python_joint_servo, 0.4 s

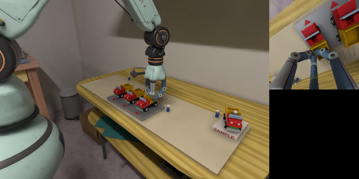R joints 13 31 108 3 34 -46, 452 -111 78, 1 0 -100, 86 51 0, 0, tips 0 -7 146, 9 5 146, -6 3 146. Torso joints 290. Base. Camera -1 -508 384, 59 69 -41, 75 -66 -2
arm.servo_j([0.233, 0.533, 1.887, 0.050, 0.600, -0.804])
arm.gripper.move(0.000)
arm.move_thumb(0.000, -0.007, 0.146)
arm.move_index(0.009, 0.005, 0.146)
arm.move_middle(-0.006, 0.003, 0.146)
torso.move(0.290)
base.move(0.000, 0.000, 0.000)

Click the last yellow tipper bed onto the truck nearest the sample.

arm.gripper.move(0.011)
arm.move_thumb(0.000, -0.013, 0.146)
arm.move_index(0.014, 0.008, 0.147)
arm.move_middle(-0.011, 0.005, 0.146)
